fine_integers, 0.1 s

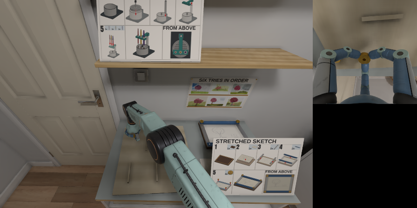R 602 355 49, 1 1 -100, -86 52 -1, 20, tips 0 -19 132, 15 9 131, -15 9 131. Base. Camera 56 211 771, 78 1 -63, 1 -100 0
60192,35498,4879,-15355,27243,-20,2012,0,-1915,13195,1543,890,13119,-1464,906,13092,0,0,0

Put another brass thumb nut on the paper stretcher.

60000,32885,6979,-15174,27479,-75,560,0,-1278,12789,723,326,12614,-666,324,12581,4,0,0
